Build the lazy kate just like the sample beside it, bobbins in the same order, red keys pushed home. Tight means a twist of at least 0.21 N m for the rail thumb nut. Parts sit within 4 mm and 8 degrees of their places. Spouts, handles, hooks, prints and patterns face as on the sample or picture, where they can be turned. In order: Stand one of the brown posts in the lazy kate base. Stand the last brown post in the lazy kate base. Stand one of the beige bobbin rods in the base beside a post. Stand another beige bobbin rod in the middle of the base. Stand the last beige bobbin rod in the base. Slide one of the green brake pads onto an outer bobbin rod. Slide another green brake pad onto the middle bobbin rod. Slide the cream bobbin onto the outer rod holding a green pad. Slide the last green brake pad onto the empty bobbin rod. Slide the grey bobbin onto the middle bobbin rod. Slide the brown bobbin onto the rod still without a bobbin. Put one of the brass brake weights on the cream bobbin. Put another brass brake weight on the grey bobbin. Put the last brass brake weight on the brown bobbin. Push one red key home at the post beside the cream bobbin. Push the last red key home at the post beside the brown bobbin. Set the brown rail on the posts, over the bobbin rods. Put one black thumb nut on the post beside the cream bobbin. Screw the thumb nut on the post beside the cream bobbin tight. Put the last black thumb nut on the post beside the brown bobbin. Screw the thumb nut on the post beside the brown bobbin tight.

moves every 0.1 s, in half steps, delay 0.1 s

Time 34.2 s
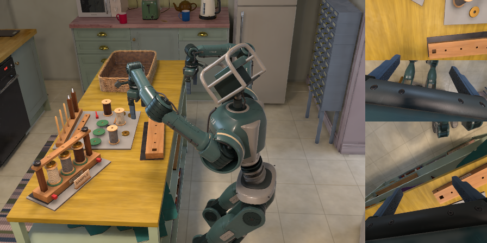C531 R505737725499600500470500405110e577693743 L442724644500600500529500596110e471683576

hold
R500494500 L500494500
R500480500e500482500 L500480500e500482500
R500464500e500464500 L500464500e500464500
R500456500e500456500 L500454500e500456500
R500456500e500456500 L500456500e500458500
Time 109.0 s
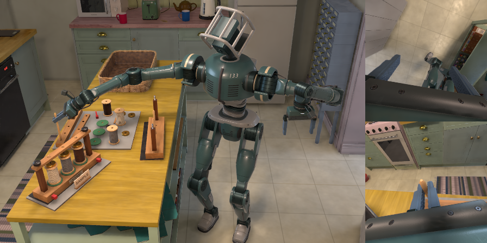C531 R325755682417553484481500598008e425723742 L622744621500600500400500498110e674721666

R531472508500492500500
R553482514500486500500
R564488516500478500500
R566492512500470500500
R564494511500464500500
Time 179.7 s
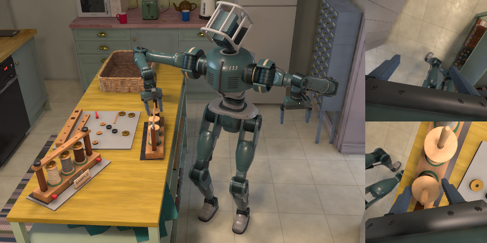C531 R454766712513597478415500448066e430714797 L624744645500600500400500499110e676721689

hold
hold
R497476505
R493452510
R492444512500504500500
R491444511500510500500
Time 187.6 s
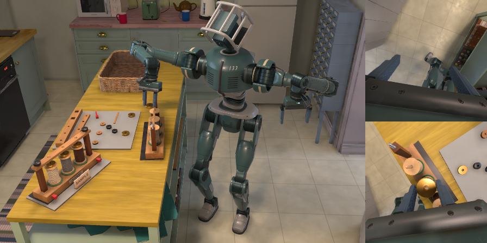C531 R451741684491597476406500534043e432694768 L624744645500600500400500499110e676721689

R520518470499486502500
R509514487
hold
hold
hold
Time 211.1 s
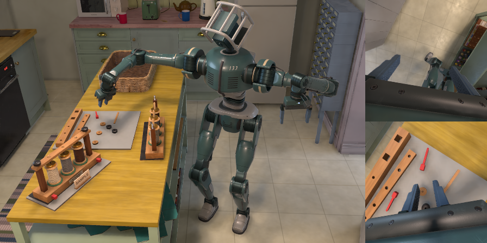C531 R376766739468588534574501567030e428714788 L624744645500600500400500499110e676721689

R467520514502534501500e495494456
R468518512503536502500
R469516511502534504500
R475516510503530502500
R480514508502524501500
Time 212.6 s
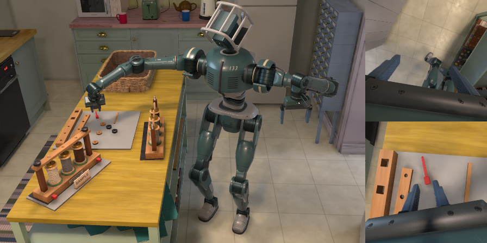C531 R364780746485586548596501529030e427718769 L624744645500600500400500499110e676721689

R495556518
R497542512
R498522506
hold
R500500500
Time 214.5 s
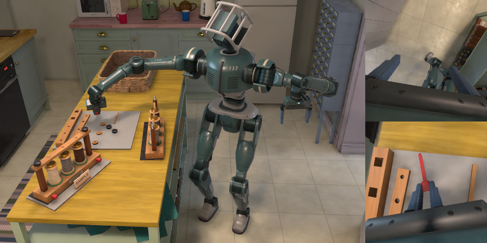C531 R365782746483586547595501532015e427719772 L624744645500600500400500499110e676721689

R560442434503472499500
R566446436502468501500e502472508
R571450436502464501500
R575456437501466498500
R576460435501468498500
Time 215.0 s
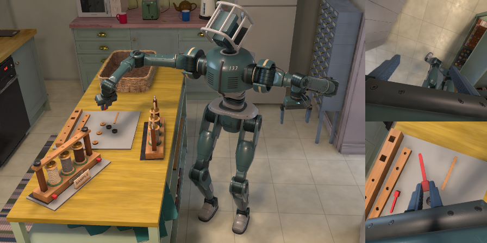C531 R382766729469585542582501557015e427711775 L624744645500600500400500499110e676721689

R576460435502468501500
R578462436502468501500
R582464437500470500500e507472464
R584466438500472500500e510466459
R583466440502472501500e515458455
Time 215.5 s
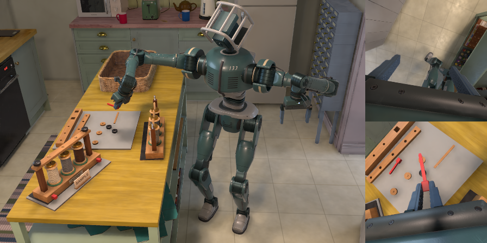C531 R404755711457584532561501579015e428706769 L624744645500600500400500499110e676721689

R585468441503474499500e522448448
R587472440500476500500e525452447
R587474440500476500500e531452446
R588476443500478500500e535456444
R590476444500478500500e536466442
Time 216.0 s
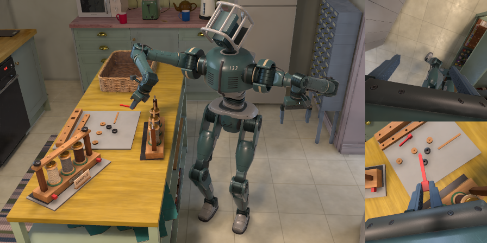C531 R428746694449584521539501592015e435693754 L624744645500600500400500499110e676721689

R591480442500480500500e544462440
R592482444500482500500e552462439
R593486446500482500500e552474439
R596490446500482500500e554482437
R595496447500484500500e566476440
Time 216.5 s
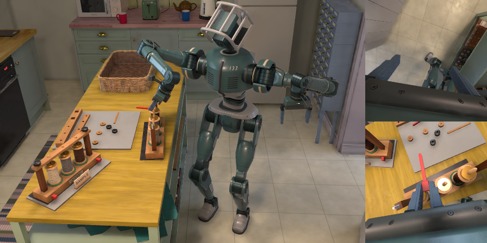C531 R457740677446583510519500598015e451682734 L624744645500600500400500499110e676721689

R595500447500486500500e572480442
R595508450499488502500e567496441
R595518450500488500500e567508439
R590532454500488500500
R584548457498490499500
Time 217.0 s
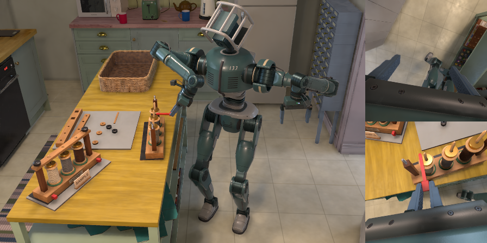C531 R481742664444583504508500600015e467680720 L624744645500600500400500499110e676721689

R567568463498492499500
R546584473500492500500
R518598483499494502500
R494604491499496502500
R474598495498496499500e482556488
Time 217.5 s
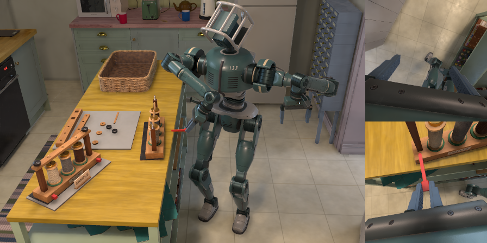C531 R497762655443582500500500600015e479692707 L624744645500600500400500499110e676721689

R465584499e476552493
R466566501500498500500
R473546501
R486522500
hold
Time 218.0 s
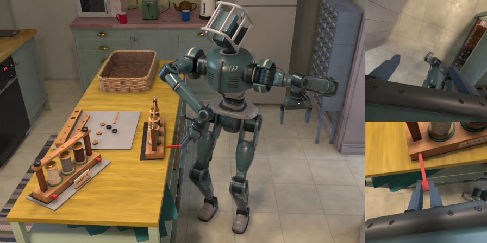C531 R489783655443582498498501600015e475704706 L624744645500600500400500499110e676721689

hold
hold
R500516500
R497532501
R494530501
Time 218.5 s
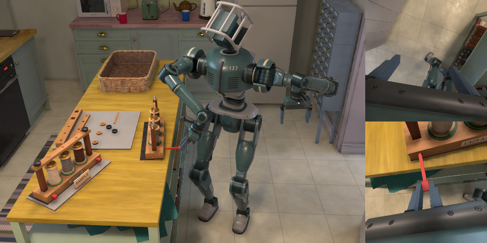C531 R488787655443582498498501600015e475705705 L624744645500600500400500499110e676721689

R491516499
R488506500501500498500
R486502500
R487500498
R487500498
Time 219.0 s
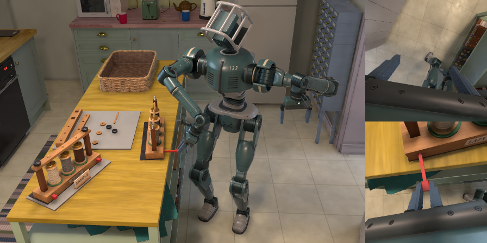C531 R485790655444583498497500600015e473708706 L624744645500600500400500499110e676721689

R486500500
R484500502499500502500
R486500500
hold
hold
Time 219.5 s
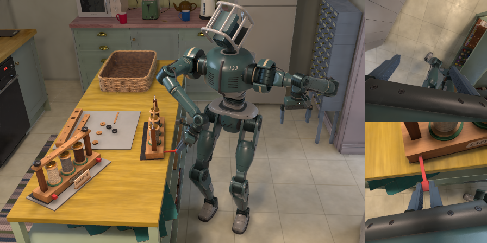C531 R484790655445583498497501600015e472708706 L625744645500600500400500499110e676721689

R490500501
R487500501
R478500500
R467500500
R460500500
R460500500
R460500500
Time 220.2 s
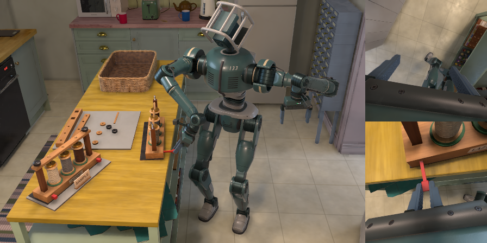C531 R480790654445583498497501600015e469707707 L624744645500600500400500499110e676721689

R460500500
R460500500
R460500500
R460500500
R467500500
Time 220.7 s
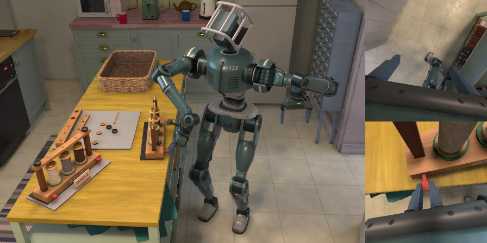C531 R472790654445583498497501600015e465707710 L624744645500600500400500499110e676721689

hold
R493498500
hold
hold
hold
R500500500500500500500
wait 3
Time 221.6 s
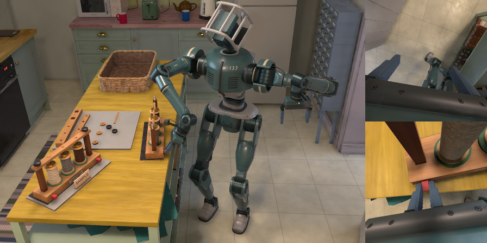C531 R470790654445583498497501600015e464707710 L624744645500600500400500499110e676721689

R500500500500500500513
hold
hold
hold
R504492501
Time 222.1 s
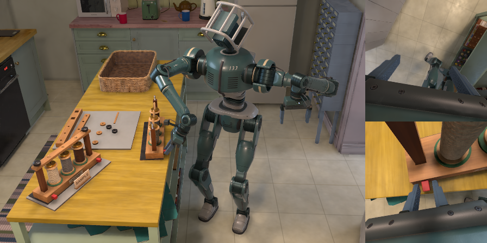C531 R470790654445583498497501600028e464707710 L624744645500600500400500499110e676721689

R512476500499500502500
R517462499
R514454500
R504454501
R500454500
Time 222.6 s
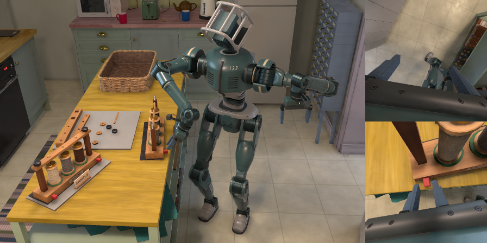C531 R473781654444583497497501600028e465703711 L624744645500600500400500499110e676721689

R500462500
R500480500
hold
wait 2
R500500500
B507502508
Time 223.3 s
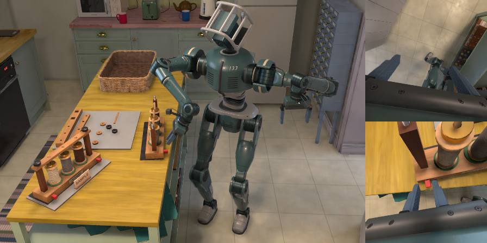C531 R472775654444583497497501600028e464699712 L624744645500600500400500499110e676721689

B521506524
B535511541
B543514550
B543514551
B536512542
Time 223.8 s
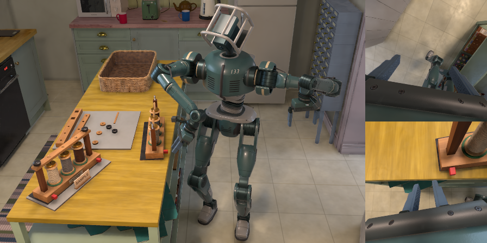C531 R484775627445583490484501599028e470699680 L636744637500600500401500486110e682721688

B522507527
hold
R498496506500500500500
hold
hold
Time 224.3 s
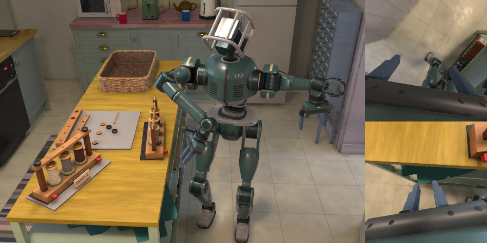C531 R492775614445583487478501597028e473699670 L643744635500600500402500479110e685721688

R501502496
hold
hold
hold
R487482498500498500500
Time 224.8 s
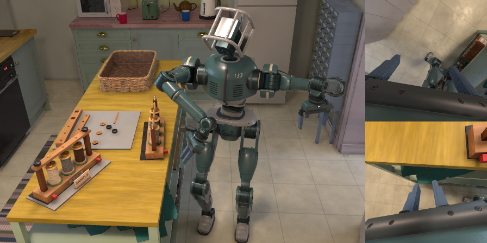C531 R492775615445583487478501598028e473699670 L643744635500600500402500479110e685721688

R467462500500496500500
R441456502500488500500
R422462506501480498500
R414470510501472498500
R415476513501466498500
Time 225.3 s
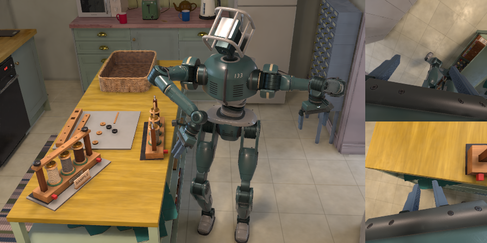C531 R477765615448583481466500594028e458692681 L643744635500600500402500479110e685721688

R419482518501466498500
R418488523501466498500e427492579
R416492526501464498500e427504586
R415492530501464498500e423528595
R412494535501466498500e428538601
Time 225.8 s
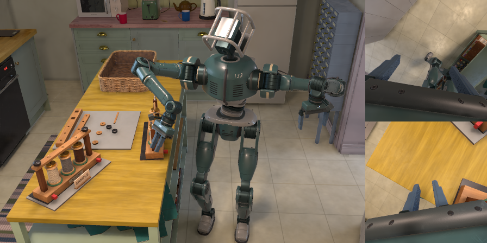C531 R456761620457584467439500579028e440691698 L643744635500600500402500479110e685721688

R411498540501466498500
R411500544501466498500e451550604
R411500547502466501494
R412502550502468501500
R414502554503470499500
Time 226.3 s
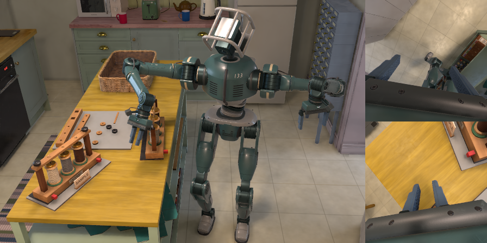C531 R431761632471585456417500555026e425704727 L643744635500600500402500479110e685721688

R416504555503472499500
R417506558500472500500
R420508560500474500500
R422508564502476501500
R424510565502478501500
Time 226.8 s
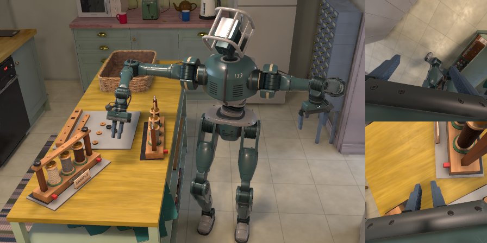C531 R408762648484585451405500532022e423715750 L643744635500600500402500479110e685721688

R424510567502478501500
R426510569502480501500
R427512571502482501500
R430512574503484499500
R432512575502484501500
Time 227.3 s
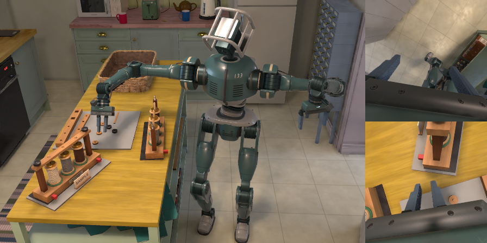C531 R385765669494586450401500511022e425722762 L643744635500600500402500479110e685721688

R435512577502486501500e506514513
R437514581500488500500e503514507
R439514582500490500500e503510507
R442514584502492501500
R446514586502492501500
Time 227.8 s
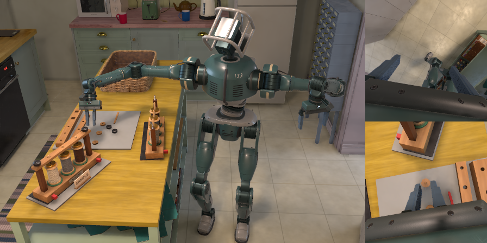C531 R369768689500586450400501500022e426725765 L642744635500600500402500479110e684721688

R450512587
R457514584502496501500
R465514578
R478512562
R487510544
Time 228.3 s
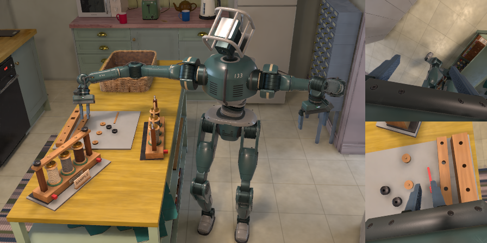C531 R356772713503587451400500495022e426724764 L643744635500600500402500479110e684721688

R493506524500500500500
R497502508
hold
hold
R500524493
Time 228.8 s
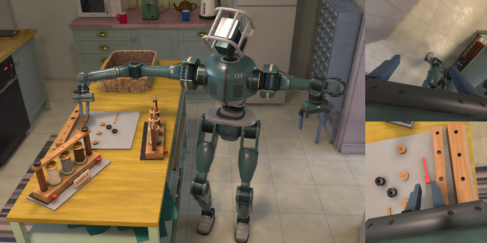C531 R354774719503587450400500495022e426724764 L643744635500600500402500479110e684721688

R500550486501502503500
R499562483
R499564483
R498554484
R499542490
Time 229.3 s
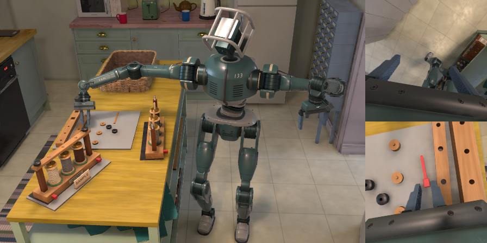C531 R354788715501587451400499496022e424723759 L643744635500600500402500479110e684721688

R499522494500502500500
R499506497
hold
hold
R500500500500500500486
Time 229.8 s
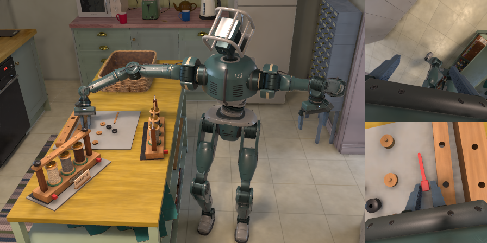C531 R354792714501587451400499497022e424722757 L643744635500600500402500479110e684721688

hold
hold
hold
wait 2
R503486499
R507474497499500497500
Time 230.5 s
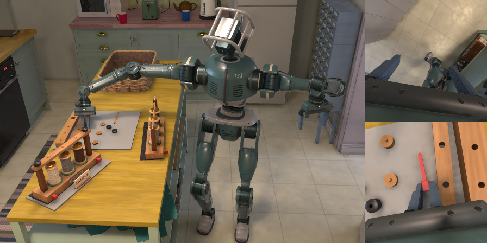C531 R354792714501587451400499497015e424722757 L643744635500600500402500479110e684721688

R518474490499506497500
R530478484498514499500e523522568
R540472479497522501500e530516578
R551468476500526500500e534514573
R551464474500526500500e530516556
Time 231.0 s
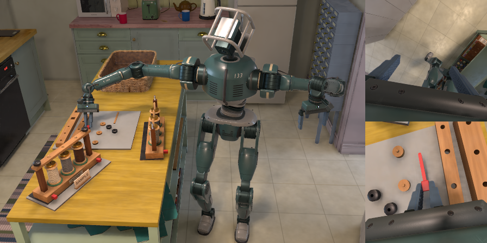C531 R362785710495587451400500510015e431727775 L642744635500600500402500479110e684722688

R548468471497524501500e526506544
R540482479498518499500e517500528
R529492485498512499500
R515496491498508499500
hold
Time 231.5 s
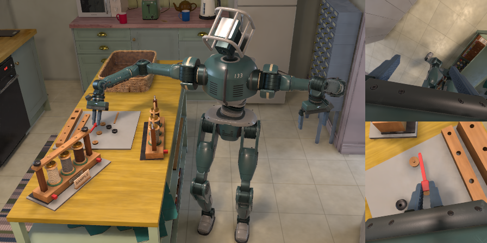C531 R372778704486586451404500527015e435728783 L643744635500600500402500479110e684721688

hold
hold
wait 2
R500502500
hold
hold
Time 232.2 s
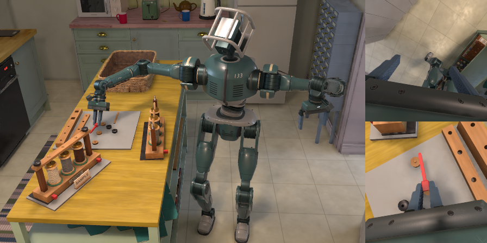C531 R373779704486586451404500528015e435728783 L643744635500600500402500479110e685721688

hold
B497501500
B489503500
B478506500
B466509499
B456512499
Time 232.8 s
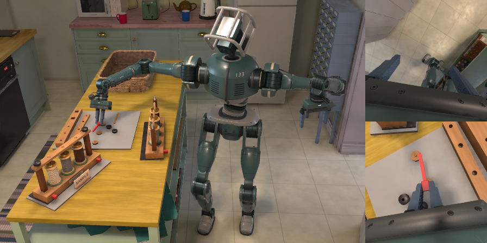C531 R376779710486586451404500528015e438728787 L646744640500600500402500479110e687721692

B449514499
B444516499
B440517499
B438517499
B440516499
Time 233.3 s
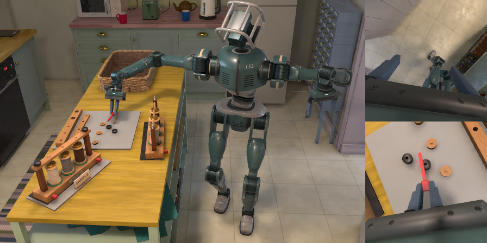C531 R395779741486586451404500528015e458728819 L665744670500600500402500480110e707721723

B445516499
B451514499
B459511500
B468509500
B478506500
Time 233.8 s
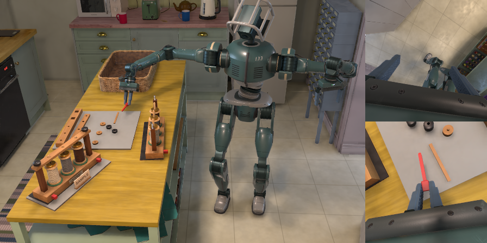C531 R409778763485586451404500529015e471728839 L678744691500600500402500480110e719721743

B490503500
hold
hold
hold
hold
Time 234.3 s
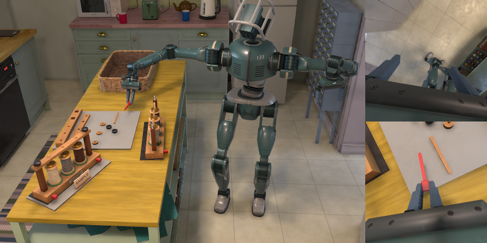C531 R411779766486586451404500529015e474728844 L680744694500600500402500480110e723721748

hold
hold
R522500503500506500500
R544498505499512502500
R550496504499520502500
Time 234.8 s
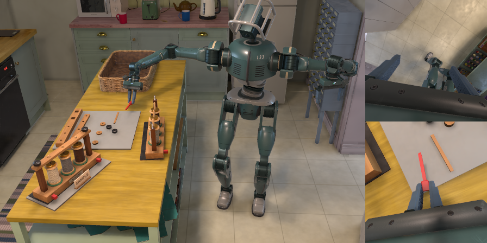C531 R414779766484586452405500532015e475728845 L680744694500600500402500480110e723721748

R548496500500528500500
R545496496500532500500e521500523
R545494494497534501500
R546494492497536501500
R548496493498538499500
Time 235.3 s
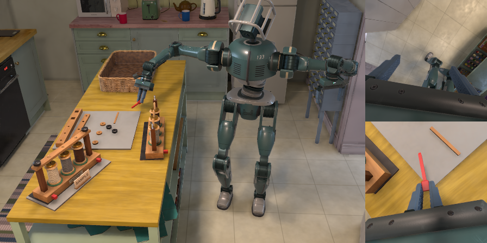C531 R427777766469585457418499557015e482728854 L680744694500600500402500480110e723721748

R550496490498538499500
R552494486500536500500e494506494
R553494485500536500500
R557496483499538502500
R561496476500538500500
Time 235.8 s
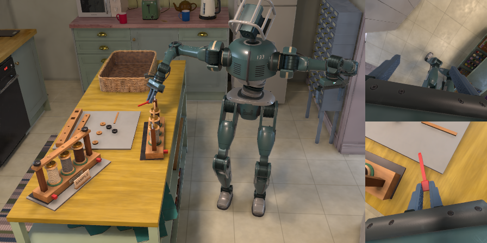C531 R442776762456584469443500582015e481727853 L680744694500600500402500480110e723721748

R565496474500536500500
R569496469499536502500
R576498461499538502500
R581500453500536500500
R586502446500532500500
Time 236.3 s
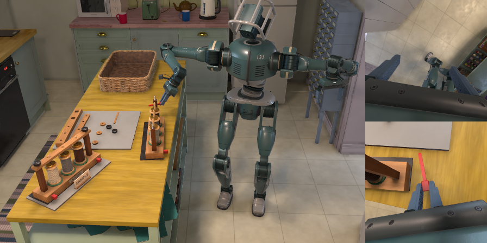C531 R462775753446583486474500597015e469723835 L680744694500600500402500480110e723721748

R582508441500528500500
R576516435500524500500e484476336
R568524433498516499500e503484351
R555528435497510501500e514496377
R536532452498506499500e513504418
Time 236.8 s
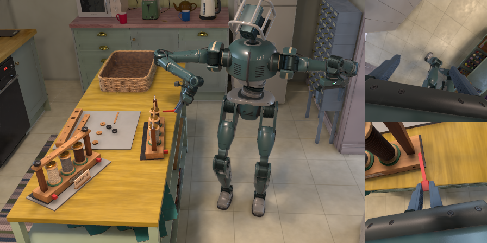C531 R483779736444583497495500600015e461717792 L680744694500600500402500480110e722722748

R520532470
R507522486
hold
R500500500500500500500
hold
R500502500
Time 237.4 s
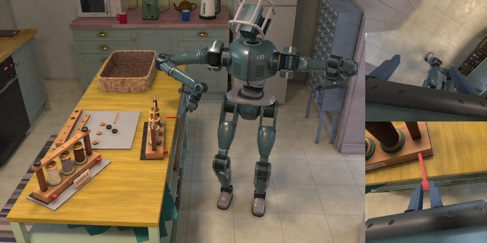C531 R487784730444583498497501600015e463719780 L680744694500600500402500480110e723721748

R498516499
R497530498
R494528498
R490518501500502500500
R487508501
